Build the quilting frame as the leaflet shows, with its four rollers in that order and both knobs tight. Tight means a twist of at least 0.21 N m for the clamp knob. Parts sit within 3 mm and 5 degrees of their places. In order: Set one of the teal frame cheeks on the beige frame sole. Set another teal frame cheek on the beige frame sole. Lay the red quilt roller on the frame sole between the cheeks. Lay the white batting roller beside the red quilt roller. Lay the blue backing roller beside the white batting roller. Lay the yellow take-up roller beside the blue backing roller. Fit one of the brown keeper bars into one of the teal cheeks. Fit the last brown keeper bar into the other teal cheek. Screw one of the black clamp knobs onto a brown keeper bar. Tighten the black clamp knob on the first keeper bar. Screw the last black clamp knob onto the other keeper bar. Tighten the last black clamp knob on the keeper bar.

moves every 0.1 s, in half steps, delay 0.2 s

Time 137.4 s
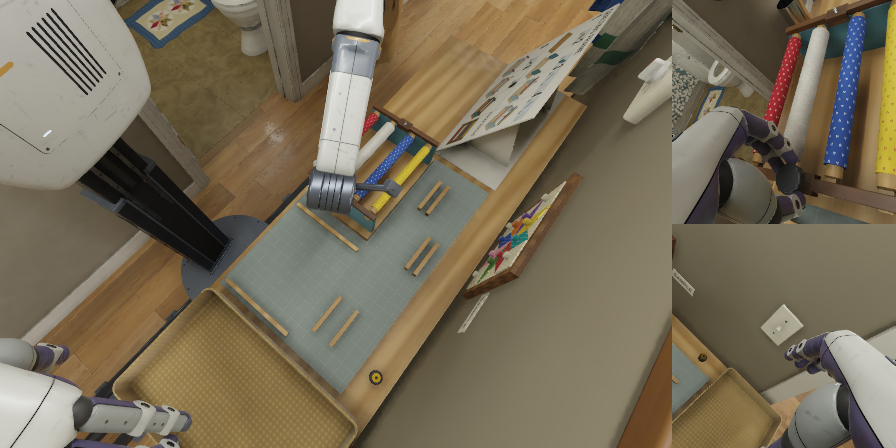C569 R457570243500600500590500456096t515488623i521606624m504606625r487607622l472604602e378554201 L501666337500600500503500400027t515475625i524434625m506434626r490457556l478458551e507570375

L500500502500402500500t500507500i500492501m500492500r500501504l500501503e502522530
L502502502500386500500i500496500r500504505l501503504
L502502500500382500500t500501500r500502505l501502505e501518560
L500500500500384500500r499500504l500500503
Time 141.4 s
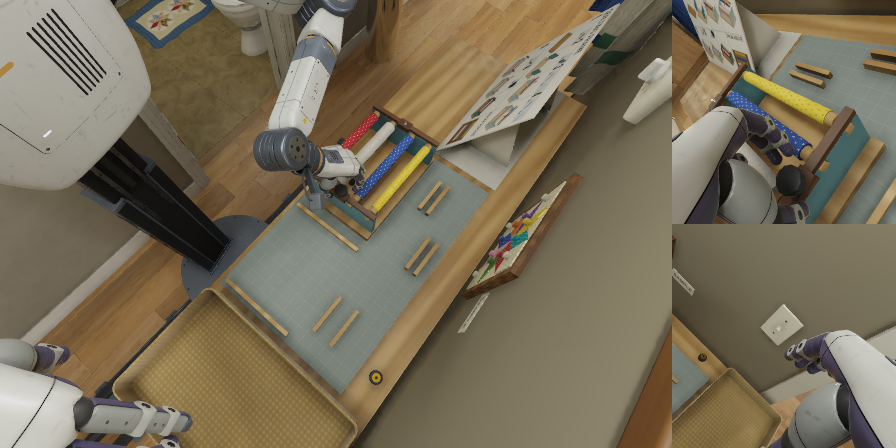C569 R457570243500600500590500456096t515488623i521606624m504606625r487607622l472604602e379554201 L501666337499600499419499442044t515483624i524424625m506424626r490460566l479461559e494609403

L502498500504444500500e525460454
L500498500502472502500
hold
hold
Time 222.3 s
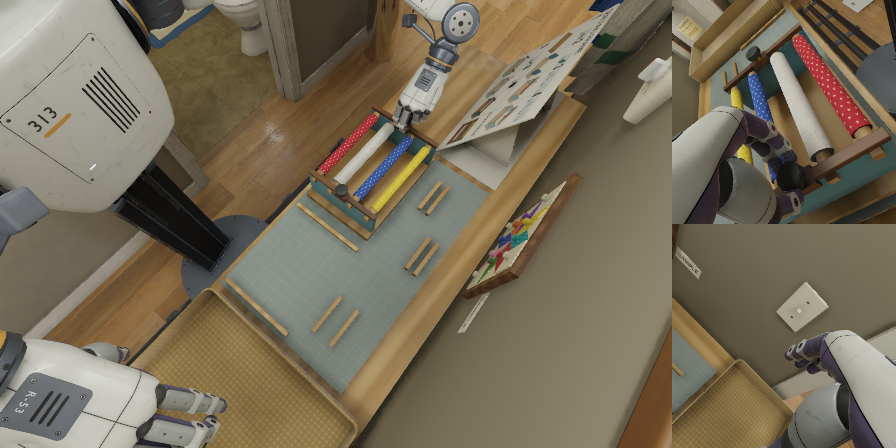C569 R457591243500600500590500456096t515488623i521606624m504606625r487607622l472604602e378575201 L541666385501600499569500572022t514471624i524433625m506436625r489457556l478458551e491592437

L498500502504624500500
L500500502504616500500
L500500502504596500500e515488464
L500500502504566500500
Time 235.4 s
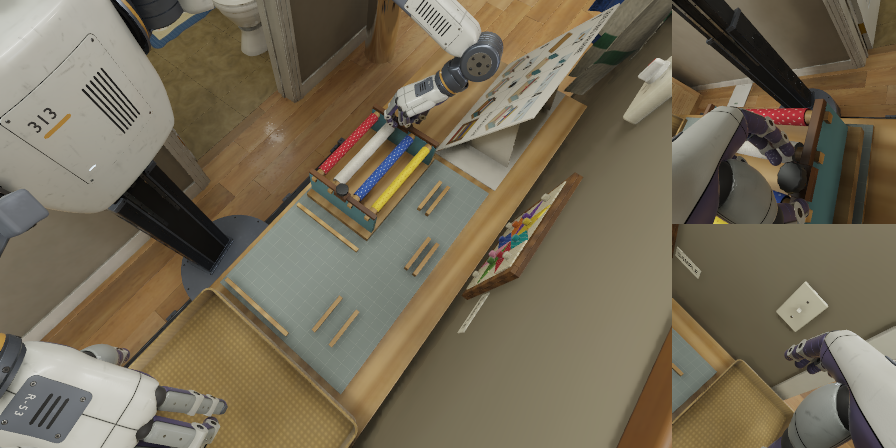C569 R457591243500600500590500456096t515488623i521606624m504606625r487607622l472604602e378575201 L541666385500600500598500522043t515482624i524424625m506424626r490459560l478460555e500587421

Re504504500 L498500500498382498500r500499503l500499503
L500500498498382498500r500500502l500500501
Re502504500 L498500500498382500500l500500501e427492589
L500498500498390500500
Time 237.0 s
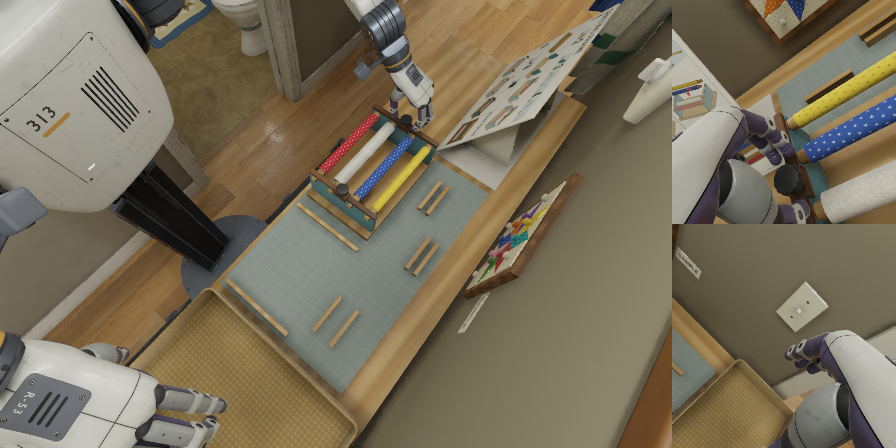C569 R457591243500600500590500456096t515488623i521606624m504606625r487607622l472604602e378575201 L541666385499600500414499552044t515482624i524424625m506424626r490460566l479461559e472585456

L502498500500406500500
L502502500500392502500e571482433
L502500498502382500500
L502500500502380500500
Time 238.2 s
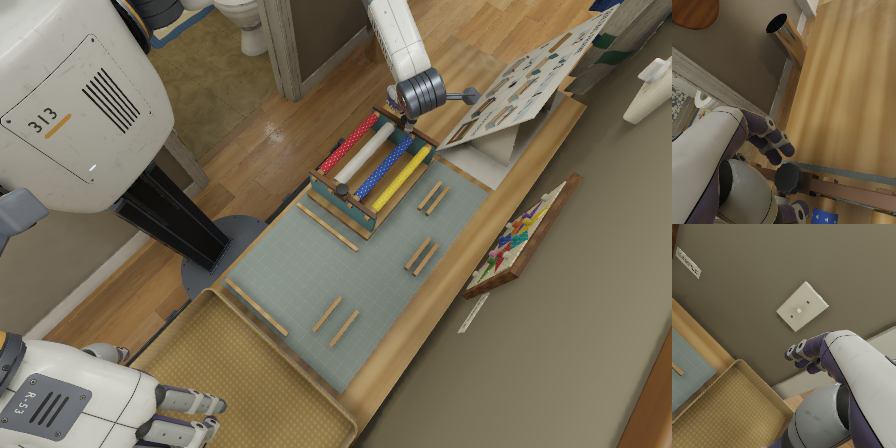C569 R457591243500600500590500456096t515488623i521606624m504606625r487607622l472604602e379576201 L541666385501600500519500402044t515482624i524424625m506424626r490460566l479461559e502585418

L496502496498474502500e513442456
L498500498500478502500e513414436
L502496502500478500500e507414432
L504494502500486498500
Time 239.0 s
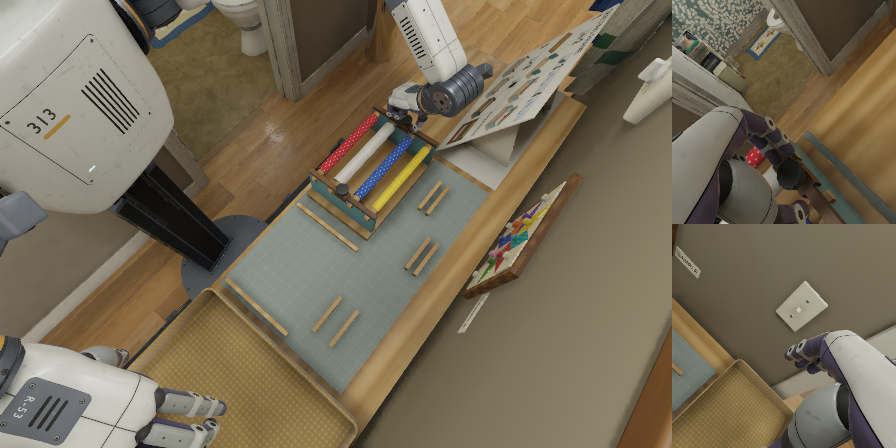C569 R457591243500600500590500456096t515488623i521606624m504606625r487607622l472604602e379575201 L541666384500600500557500418044t515482624i524424625m506424626r490460566l479461559e504570405

Lt500499500i500501500m501502500
Lt500495500i500505500m501506500
L498500498
Lt500496500i500505500m500506500
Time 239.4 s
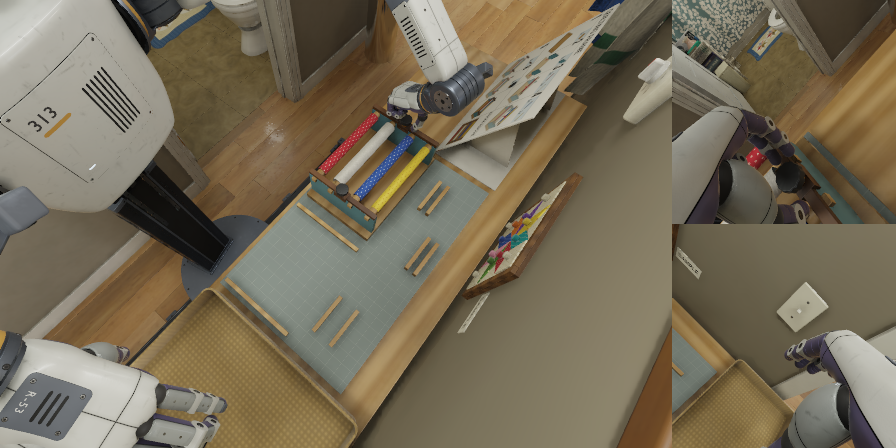C569 R457591243500600500590500456096t515488623i521606624m504606625r487607622l472604602e379575201 L541666385500600500557500418043t515482624i524424625m506424626r490460566l479461559e504570404

L500500500t500496500i500505500m500506500
Li500505500m500506500
L500500500500502500500t500496500i500505500m500506500
Lt500496500i500501500m500501499e500506506
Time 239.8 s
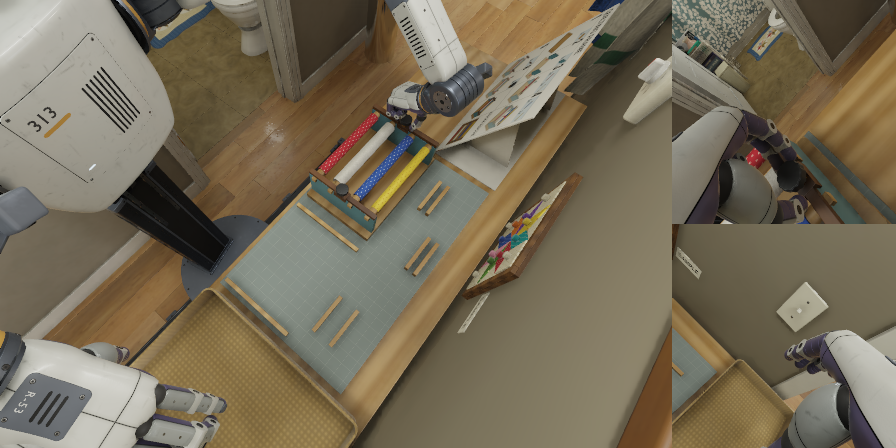C569 R457591244500600500590500456096t515488623i521606624m504606625r487607622l472604602e379575201 L541666385500600500557500418031t515477624i524431625m507432626r490460566l479461559e504570404

L500500498500502498500t500496500
L502500498500506500500t500496500e498506510
L502500498500514500500t500496499i499505499m499505499e498504510
L500500500500532500500t500491498i498509498m499509498r500500498l500499498e496508522
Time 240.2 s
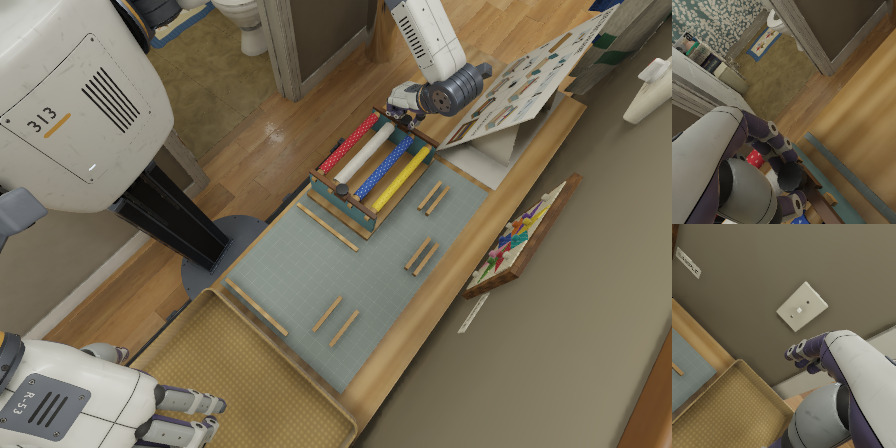C569 R457591243500600500590500456096t515488623i521606624m504606625r487607622l472604602e379575201 L541666384500600500556500417025t516473624i524432626m507434625r490460566l479461559e504571405

L500500500500558500500t501485495i498512497m499512496r500500497l501500497e493514538
L500502500500576500500m500510496l501500497e487524556
L502502500500588500500r500500497l501499498e483536566
L502500498500592500500t500485496m500508497r500500497l500500498e477538572
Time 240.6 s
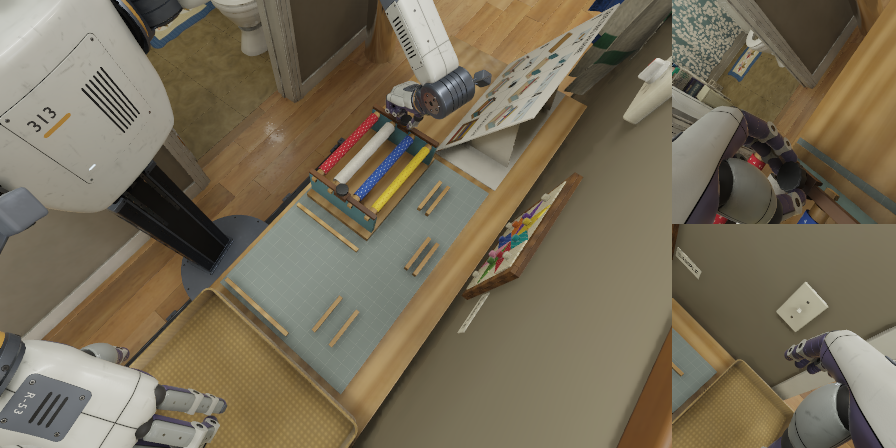C569 R457591243500600500590500456096t515488623i521606624m504606625r487607622l472604602e379575201 L541666385500600500536500407022t516472624i524433626m506436625r491460564l479461558e503572409

L502500498500592498500l500500498e469536578
L502500498500594498500r499500497l500500498e465534577
L502502498500594500500
L502502498498588500500r500499497l500499498
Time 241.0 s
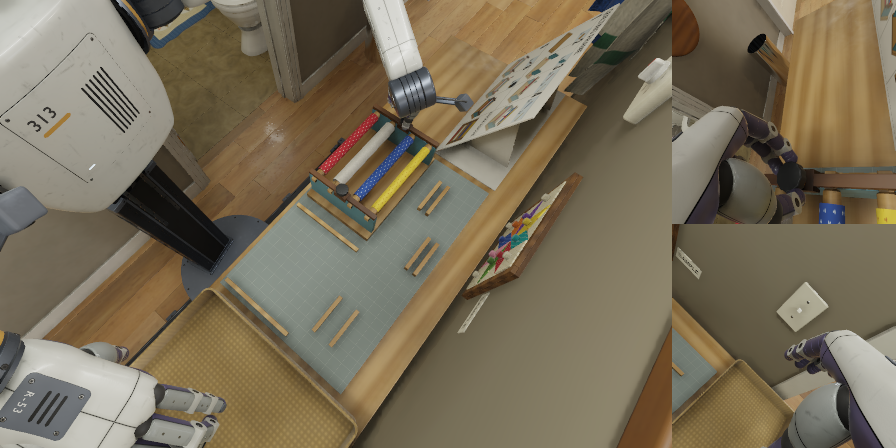C569 R457591244500600500590500456096t515488623i521606624m504606625r487607622l472604602e379576201 L541666385500600500474500403022t515472624i524434626m506436625r491460561l479461555e499580424

L502502498498576500500
L502500498500552498500e467516546
L502500498500524498500t502484495r500499499l500499499
hold
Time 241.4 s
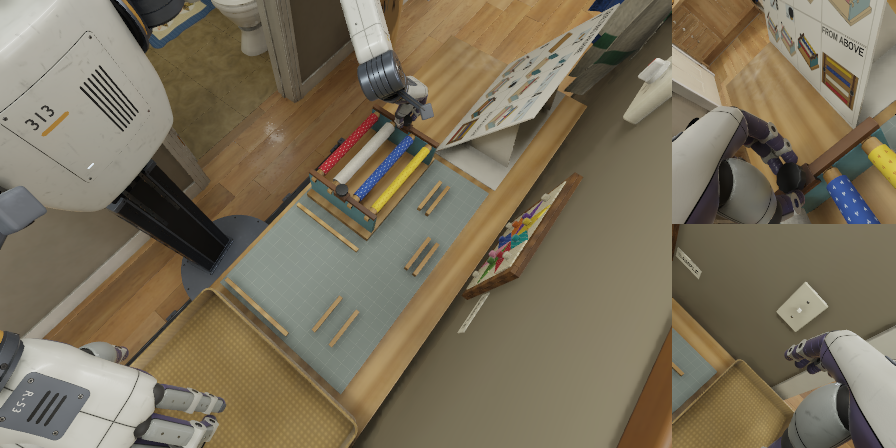C569 R457591244500600500590500456096t515488623i521606624m504606625r487607622l472604602e378575201 L541666385500600500424500435022t514472624i523435625m506436625r490459558l479460552e491582437

hold
Lr499499499l500499499
L500502498500500500500
L502502498500510502500
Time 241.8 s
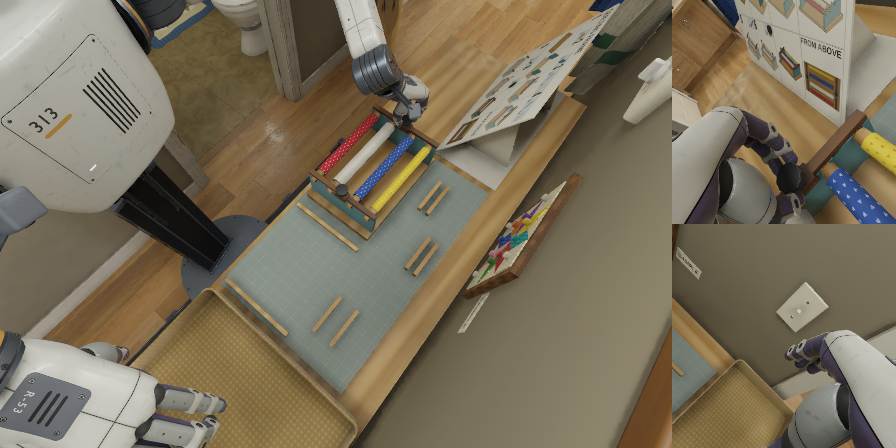C569 R457591243500600500590500456096t515488623i521606624m504606625r487607622l472604602e379576201 L541666385501600500417501444022t514472624i523435625m506437625r490458557l478459552e489584440

L502502498500520502500
L502502500498530500500
L502502500498536500500
L502502500500540500500
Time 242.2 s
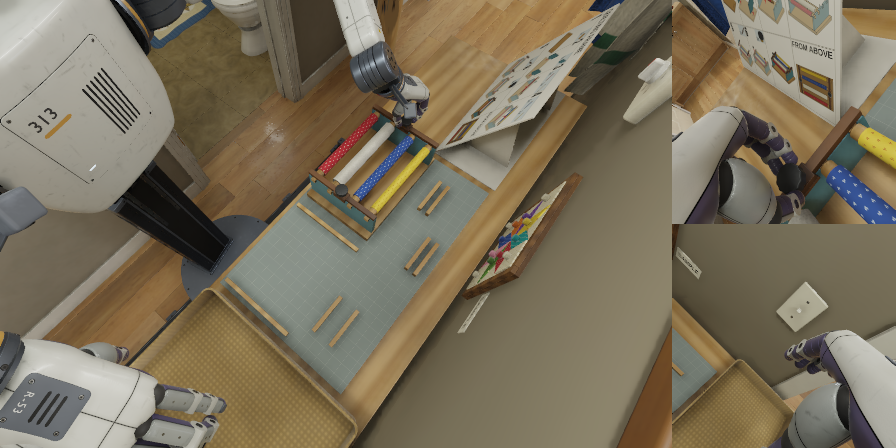C569 R457591243500600500590500456096t515488623i521606624m504606625r487607622l472604602e379576201 L541666385500600501412500452022t514473624i523435625m506437625r490458556l478458551e488584442

L500502498500540500500
L500502498500540500500
L502502500498540500500
L502500500498540500500t502483495i499508498m500506498r500499500
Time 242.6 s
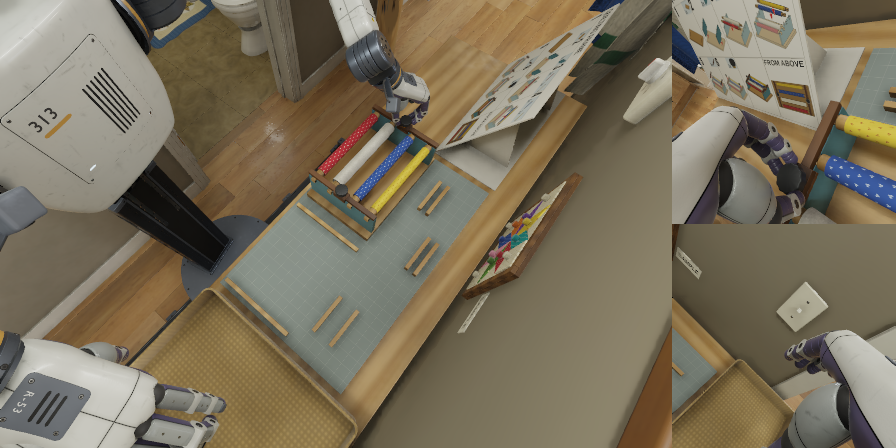C569 R457591244500600500590500456096t515488623i521606624m504606625r487607622l472604602e379576201 L541666385500600501402500482022t514473624i523435625m506437625r490458556l478458551e481585449

L502500500500540500500
L502500498500540500500
L502500498500540500500
L500500498498540500500
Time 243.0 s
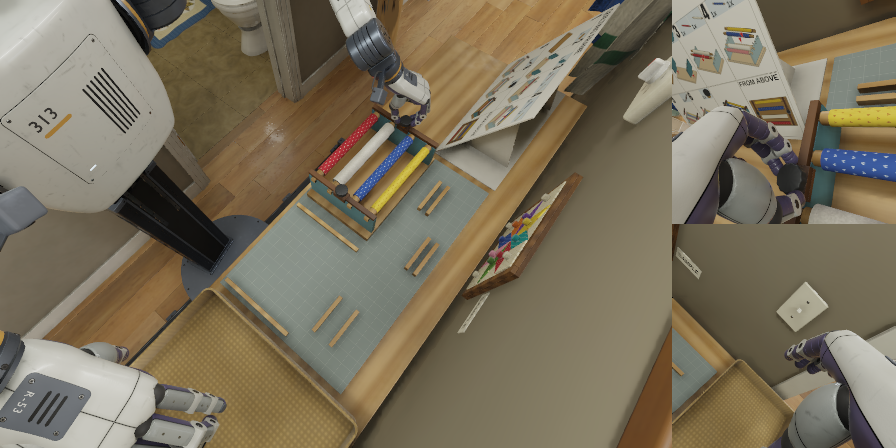C569 R457591244500600500590500456096t515488623i521606624m504606625r487607622l472604602e379576201 L541666385500600501400500507022t515473624i523435625m506437625r490457556l478458551e477586452

L500500498498542500500
L502500500500542500500
L502500500500540500500
L500500498500540500500
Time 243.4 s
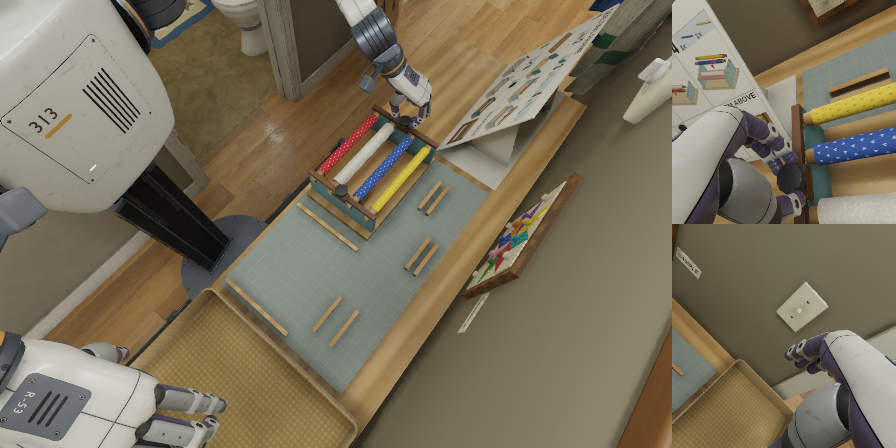C569 R457591244500600500590500456096t515488623i521606624m504606625r487607622l472604602e379576201 L541666385500600500408500538022t515473624i524435625m506437625r490457556l478458551e472587456

L500500498500540500500
L502500500500542500500
L502500500500542500500
L500500500500542500500
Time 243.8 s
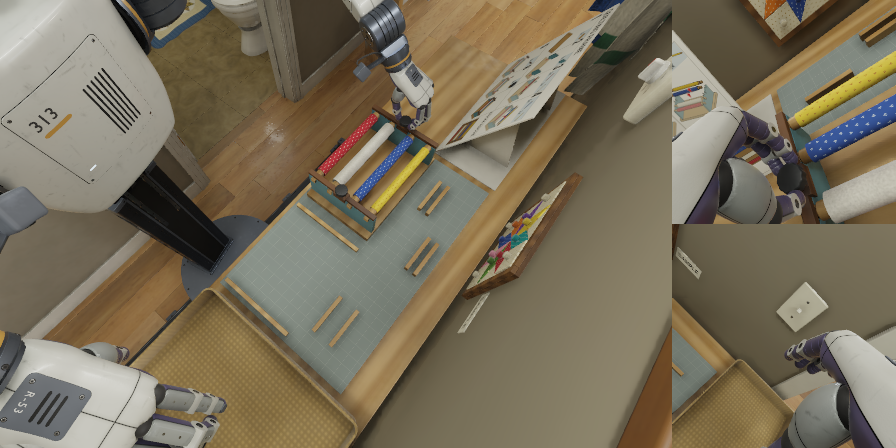C569 R457591244500600500590500456096t515488623i521606624m504606625r487607622l472604602e379576201 L541666385500600500420500559022t515473624i524435625m506437625r490457556l478458551e471587457

L500500498500542500500
L500500498500542500500
L500500498500542500500
L500500498500542500500
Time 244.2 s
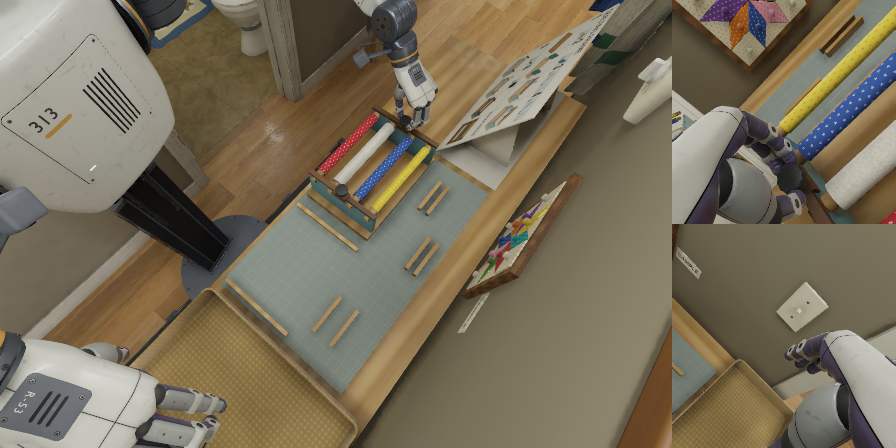C569 R457591243500600500590500456096t515488623i521606624m504606625r487607622l472604602e379576201 L541666385500600500440500580022t515473624i524435626m506437625r490457556l478458551e472587456

L500500500500542500500
L500500500500540500500
L498500498500540500500
L498500498500542500500
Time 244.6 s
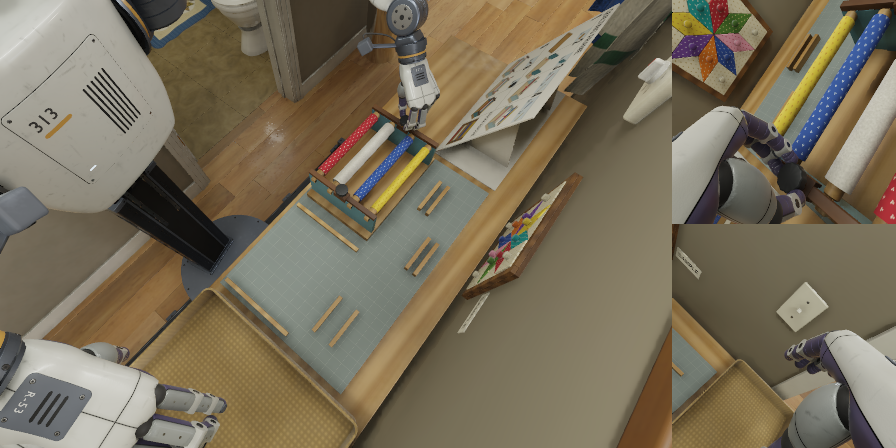C569 R457591243500600500590500456096t515488623i521606624m504606625r487607622l472604602e379576201 L541666385500600500465500594022t515472624i524435626m506437625r490457556l478458551e475587454

L500500500500542502500t500483495i499509497
L500500500500542502500
L500500500500538500500
L498500500500530500500
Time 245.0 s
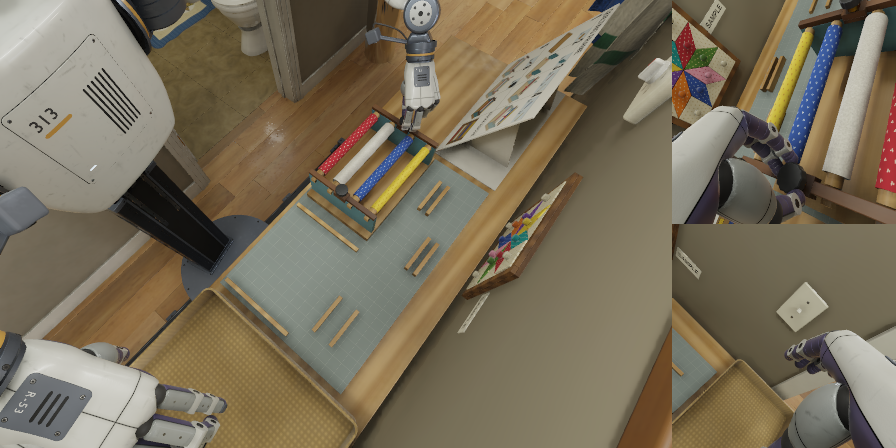C569 R457591243500600500590500456096t515488623i521606624m504606625r487607622l472604602e379576201 L541666385500600500493500600022t515472624i524435626m506437625r490457556l478458551e479588450

L498500500500520500500
L500500500500514500500
L500500500500514500500
L500500498500514500500
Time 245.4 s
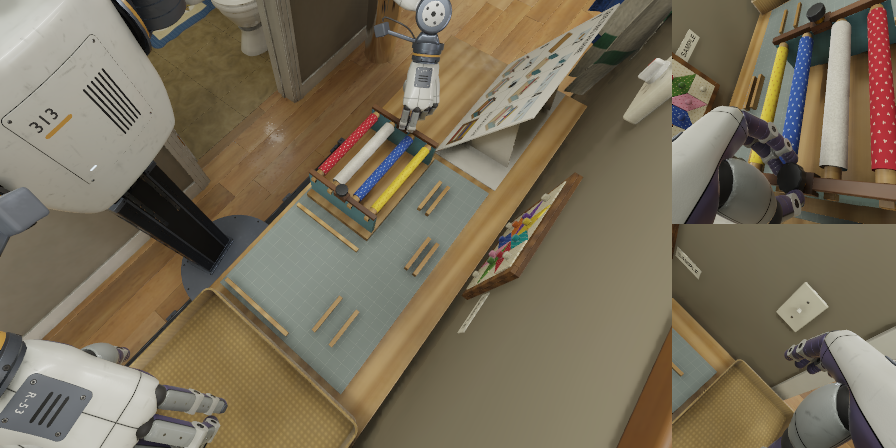C569 R457591243500600500590500456096t515488623i521606624m504606625r487607622l472604602e379576201 L541666385500600500514500599022t515472624i524435625m506437625r490457556l478458551e483588447

L500500498500516502500
L500500500500524500500
L500500500500534500500e522498476
L500500500500540500500
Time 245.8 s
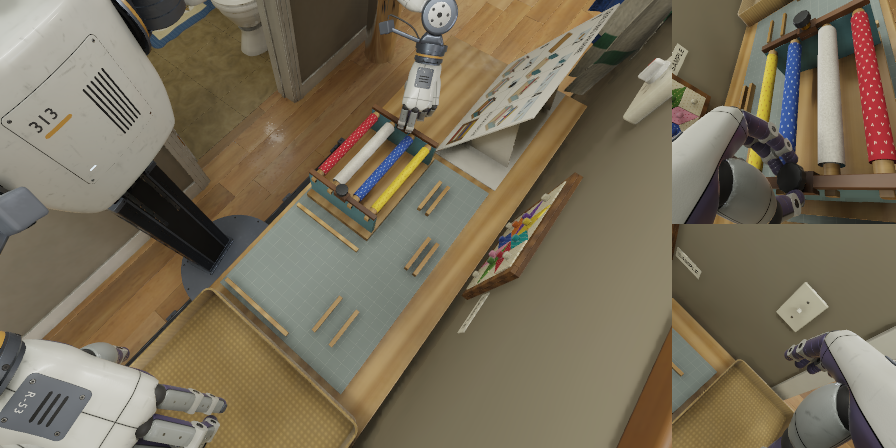C569 R457591243500600500590500456096t515488623i521606624m504606625r487607622l472604602e379576201 L541666385500600500523500597022t515472624i524435625m506437625r490457556l478458551e484589445

L500500500500538502500
L498500498500530500500
L500500498500520500500
L500500500500516500500
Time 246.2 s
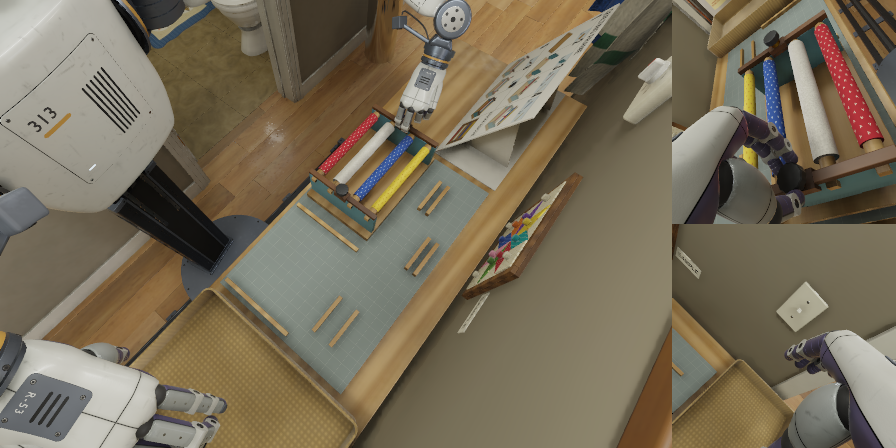C569 R457591243500600500590500456096t515488623i521606624m504606625r487607622l472604602e379575201 L541666385500600500547500588022t515472624i524435625m506437625r490457556l478458551e489589440

L500500500500514500500
L498500500500514500500
L500500500500516500500
L500500500500526502500m501505498
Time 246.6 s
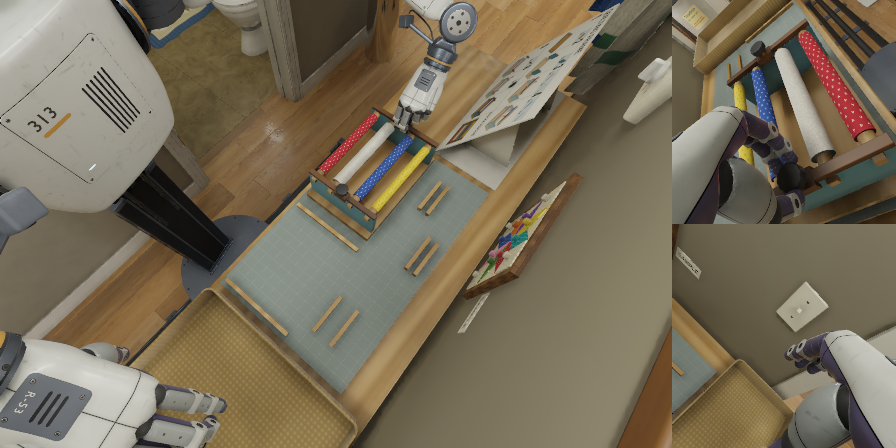C569 R457591243500600500590500456096t515488623i521606624m504606625r487607622l472604602e379575201 L541666385501600500558500582022t515472624i524435625m506437625r490457556l478458551e491590437

L500500500500532502500e518496472
L500500500500528500500
L498500500500520500500
L498500500500516500500
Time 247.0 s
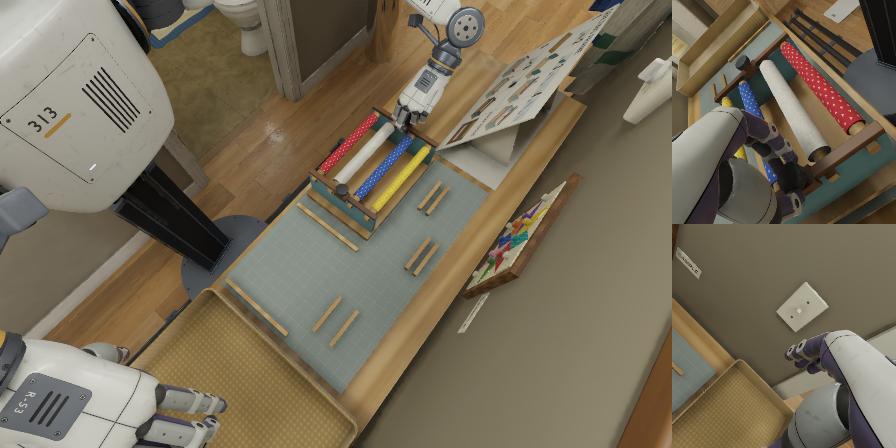C569 R457591243500600500590500456096t515488623i521606624m504606625r487607622l472604602e379575201 L541666385500600500571500571022t515472624i524435625m507436625r490457556l478458551e494590433

L498500500502514500500
L500500500502514500500
L500500500500516500500
L500500500500498500500
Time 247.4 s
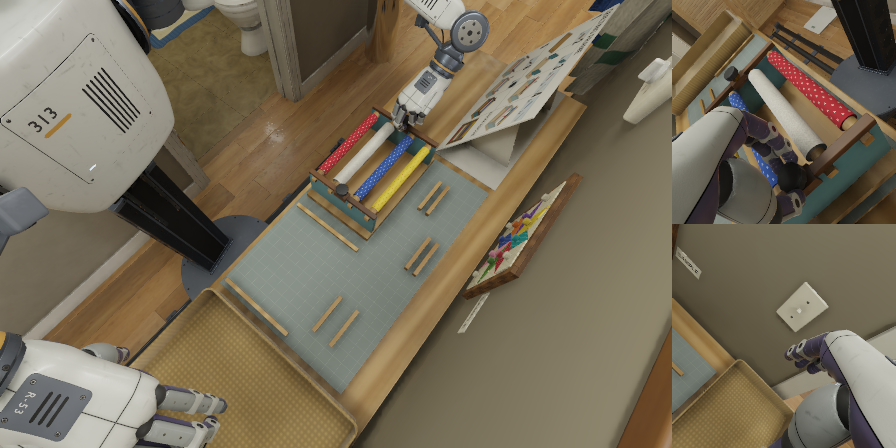C569 R457591243500600500590500456096t515488623i521606624m504606625r487607622l472604602e379575201 L541666385500600500578500563022t516472624i524435625m507436625r490457556l478458551e495590431

hold
Lt498484495
hold
hold
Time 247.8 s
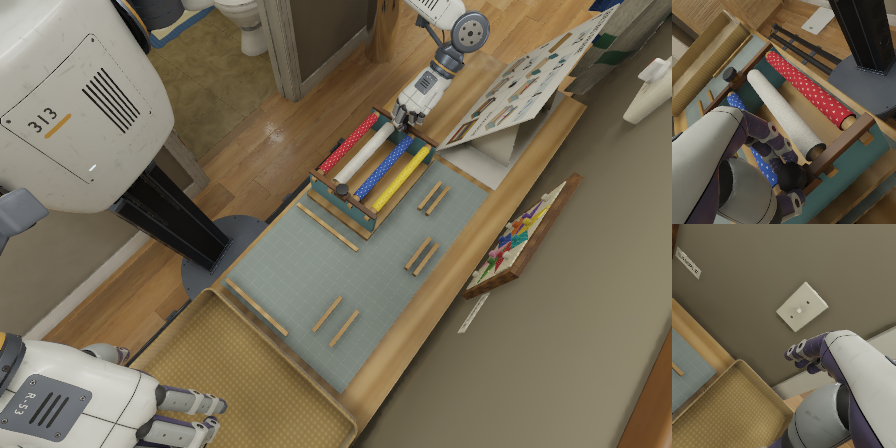C569 R457591243500600500590500456096t515488623i521606624m504606625r487607622l472604602e379575201 L541666385500600500578499563022t515472624i524435625m507436625r490457556l478458551e496590430

L498500500t499487497i499508498m500505499
L498500502498496500500t500495499i499503499m500502499
L498500502498482500500t500501500i500499500m500499500
L498500502500468502500t500503500i500497500m500497500
L498500502500472502500t500504500i500495500m500495500
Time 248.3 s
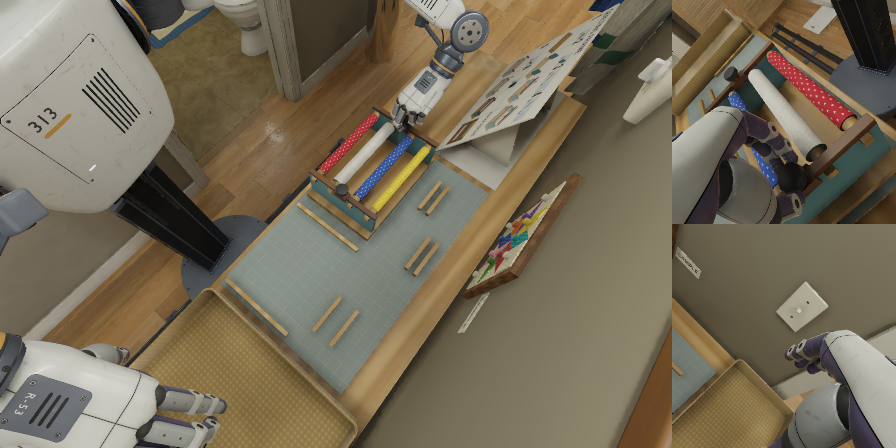C569 R457591243500600500590500456096t515488623i521606624m504606625r487607622l472604602e379575201 L541666385501600500576500565023t515473624i524434625m507436626r490457556l478458551e495590431

L500500500500482500500t501510500i500491500m500488500r500500503l500500502
L500500498500472498500t500508500m500490500r500501504l501502505
L502500498500458500500t500504500m500494500r500504505l501503506
L500500502500466500500r500502505l500501503e480490526
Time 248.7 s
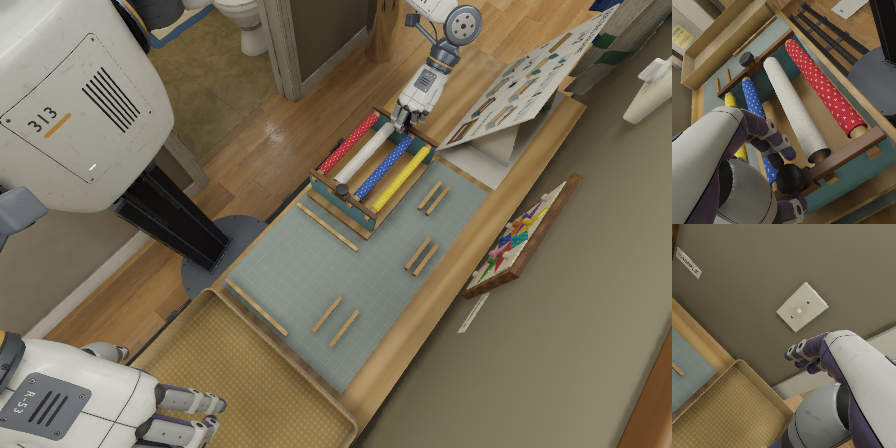C569 R457591244500600500590500456096t515488623i521606624m504606625r487607622l472604602e379575201 L541666385500600500564500577039t515480624i524427625m507427626r490457558l478458552e493590435

Lr500499504l500500502
Lr500499503l500500502
Lr500500502
hold
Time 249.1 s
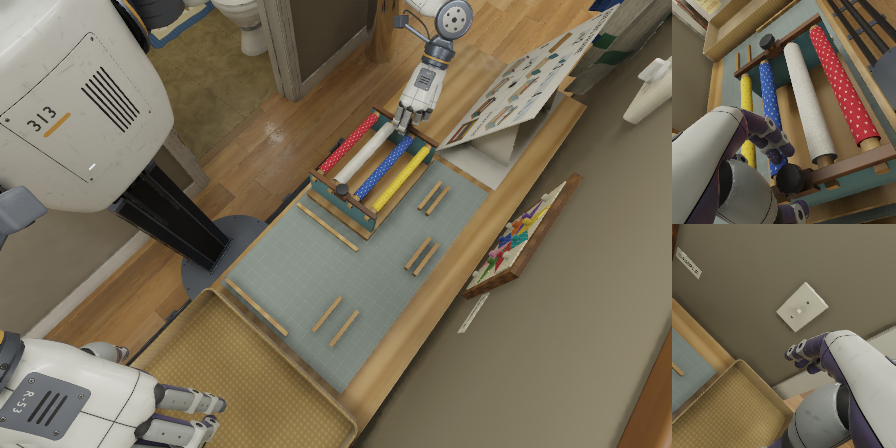C569 R457591244500600500590500456096t515488623i521606624m504606625r487607622l472604602e379575201 L541666385500600500548500588044t515482624i524424625m507424626r490459564l478460557e490589439

Lr500501501l501500501
Lt500496500i500505500m500506500l501501501
Lr500500501
L502498500t500496500i500505500m500506500
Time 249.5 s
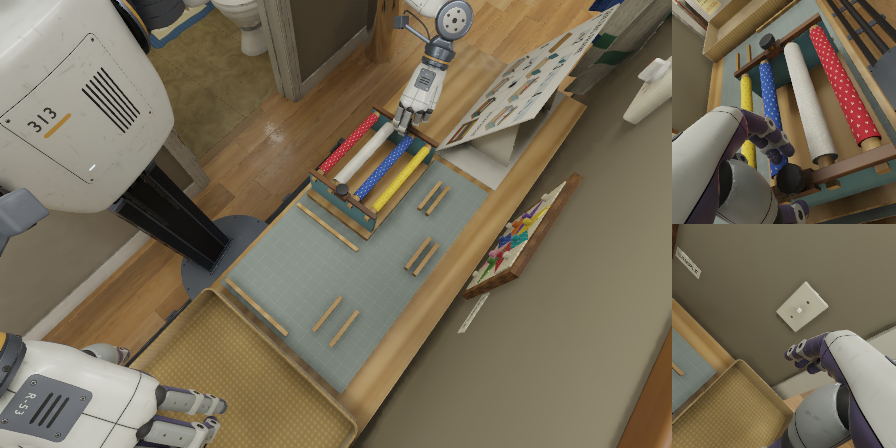C569 R457591243500600500590500456096t515488623i521606624m504606625r487607622l472604602e379575201 L541666385500600500548500588043t515482624i524424625m507424626r490460565l479460559e490589439

Lt500496500i500505500m500506499
L502500500i500505500m500506500
Lt500497500i500505500m500506500
Lt500496500i500506500m500505500
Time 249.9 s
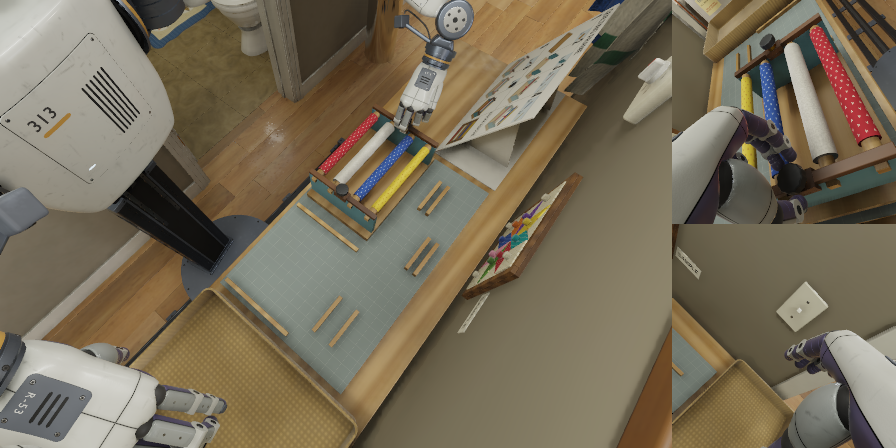C569 R457591243500600500590500456096t515488623i521606624m504606625r487607622l472604602e379575201 L541666385500600500548500588029t515476624i524432625m507433625r490460566l479461559e490589439

Lt500496500i500506500m500506500
Lt500499500i499501500m500501500
Lt501488497i499505498m499505497r500500499l500500499
Lt502476493i498510496m499510495r500500497l500500498
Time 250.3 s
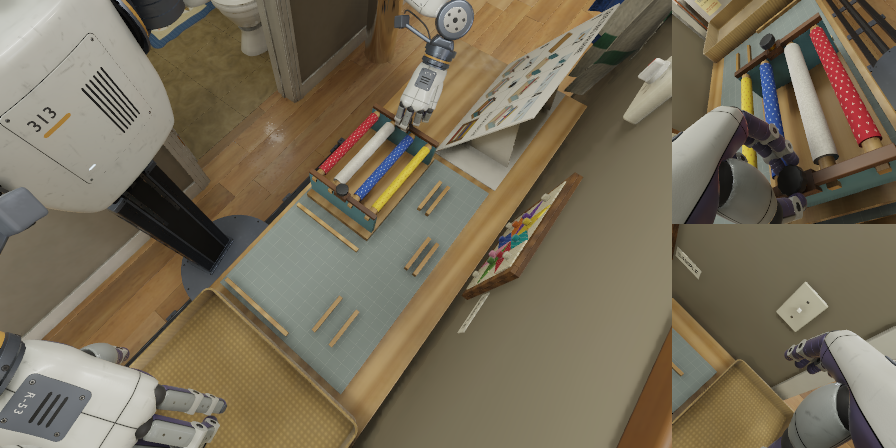C569 R457591243500600500590500456096t515488623i521606624m504606625r487607622l472604602e379575201 L541666385500600500548500588025t515476625i524436626m507437626r490460566l479461559e490589439

L502502502t503468488i498515494m499515493l501500497
Lt503470489r500500497
L502500502t503470489i497516495m499515494r500500497l501499497
Lm499515493r500500497
Lr500500497l500500498
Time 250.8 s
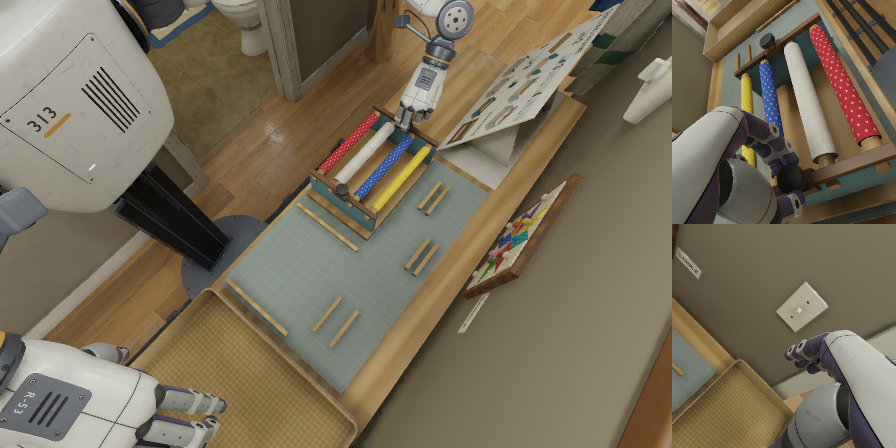C569 R457591243500600500590500456096t515488623i521606624m504606625r487607622l472604602e379575201 L541666385500600500548500588021t515473624i524437625m506438625r490460563l479461556e490589439

Lt504470489r500500497l500500498
hold
L502502500500504500500
L500502500500516500500i498516494r500499498l500499499
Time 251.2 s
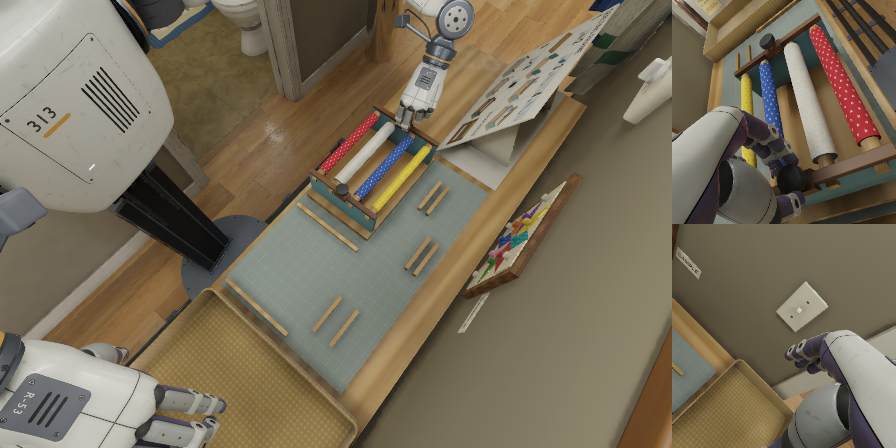C569 R457591243500600500590500456096t515488623i521606624m504606625r487607622l472604602e379575201 L542666385500600500548500588021t514473624i524437626m505438625r490460559l479460553e490589439

L500502500500524500500
L500502500500526500500
L500502500500528500500t501470488m500513494r499499499l500499499
L500502500500528500500
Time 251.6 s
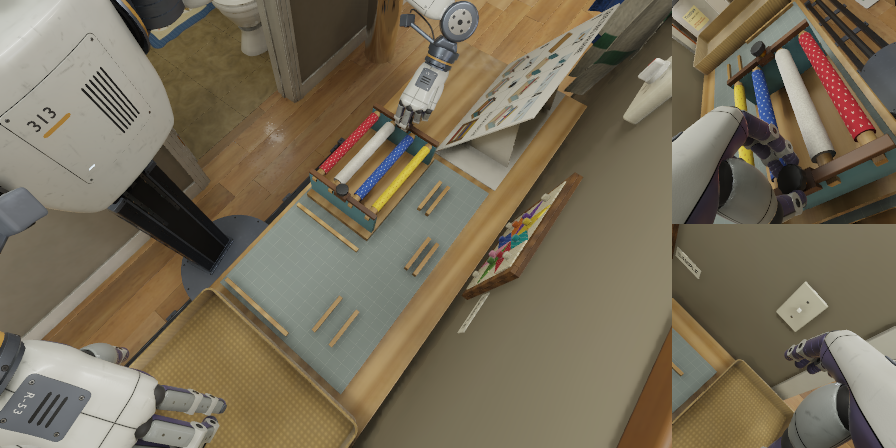C569 R457591243500600500590500456096t515488623i521606624m504606625r487607622l472604602e379575201 L542666385500600500560500580021t517474624i524437625m505439625r490459557l479459552e492590436

L500502502500522500500
Lt499470489r500498499
L500500502500504500500
hold
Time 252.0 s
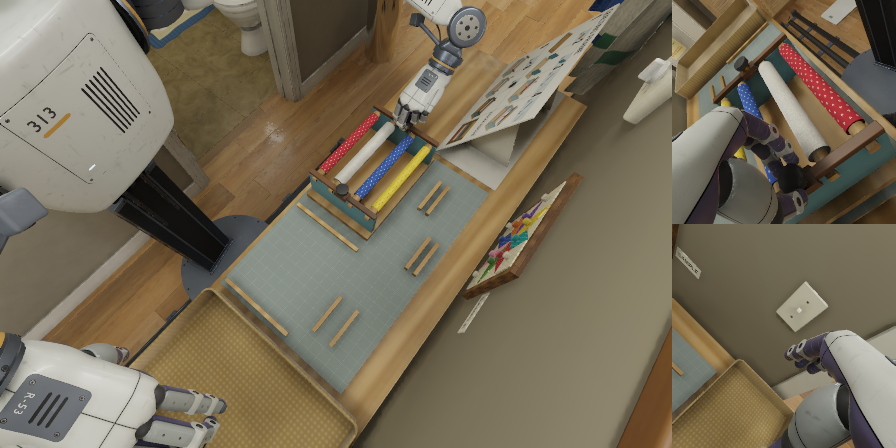C569 R457591243500600500590500456096t515488623i521606624m504606625r487607622l472604602e379575201 L542666385500600500570500571020t518473624i524437626m505439625r490458556l478458551e494590433

Lt498470489i497517494
L500502500500502500500
L500502500500506500500
L500500500500512500500t497470489
L500502500500514500500
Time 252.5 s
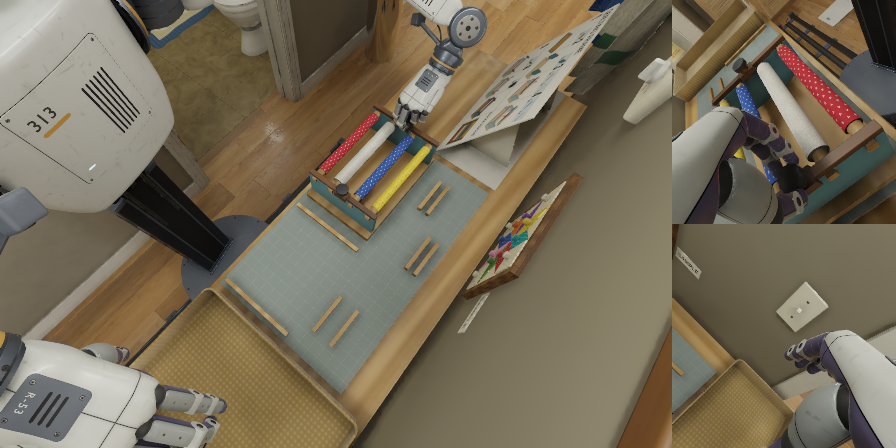C569 R457591243500600500590500456096t515488623i521606624m504606625r487607622l472604602e379575201 L542666385500600499572500570020t518473624i524437626m505439625r490457556l478458551e494590432

L500502500500514500500
L500500500500510500500t496470489m501512495
hold
hold
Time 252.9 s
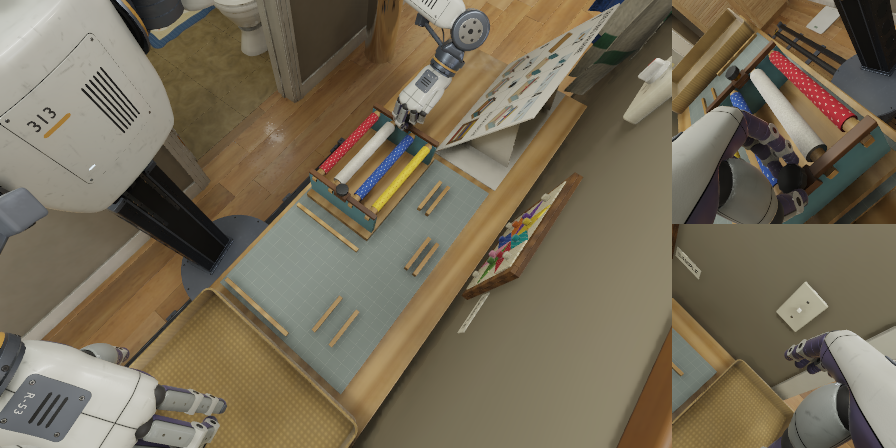C569 R457591243500600500590500456096t515488623i521606624m504606625r487607622l472604602e379575201 L542666385500600499577501564020t518473624i524437626m505439625r490457556l478458551e495591430

L500502500500506500500t495470489
L500502502500512500500
L500502500500516500500
L500502500500516500500
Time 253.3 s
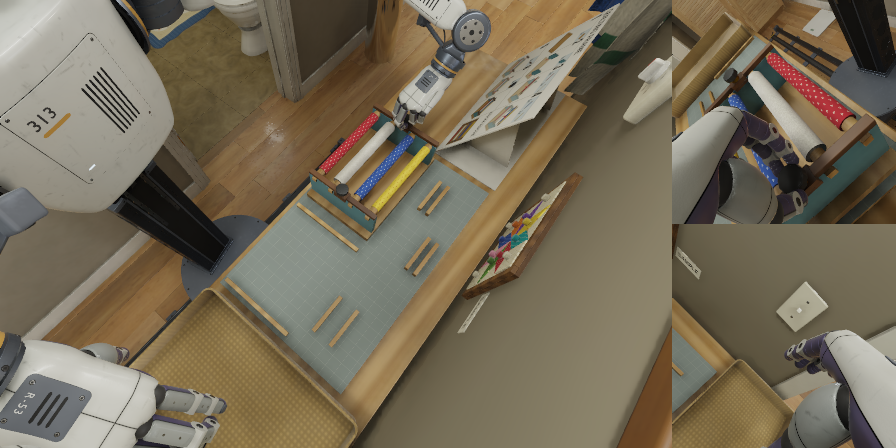C569 R457591243500600500590500456096t515488623i521606624m504606625r487607622l472604602e379575201 L542666385500600499579501562021t517473624i524437626m506439625r490457556l478458551e496591430

hold
L502502502500506500500
Lt494470488
hold
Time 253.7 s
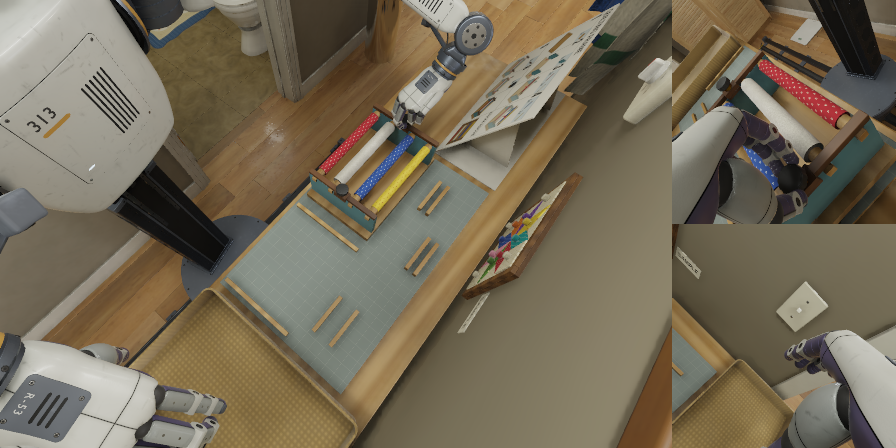C569 R457591243500600500590500456096t515488623i521606624m504606625r487607622l472604602e379575201 L542666385500600499583501555021t517473624i524437626m506439625r490457556l478458551e497591428

L500502500
hold
hold
L502502500500510500500e504490490
L502502500500518500500e508494484
